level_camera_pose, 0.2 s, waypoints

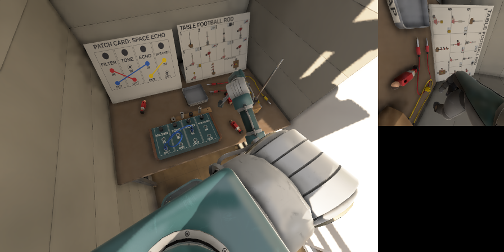R 275 547 518, 71 64 30, -41 2 91, 14, tips 15 26 124, 15 68 125, 7 44 74, -10 41 66, -21 39 59. Head -30 63. Camera 1398, 0 89 45, 100 0 0
R569637380571564530459502591014t500500500i500500500m500500500r500500500l500500500 E500500

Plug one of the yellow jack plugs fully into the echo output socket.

R572638382575564518476501597014t500499500m500500499l501500499
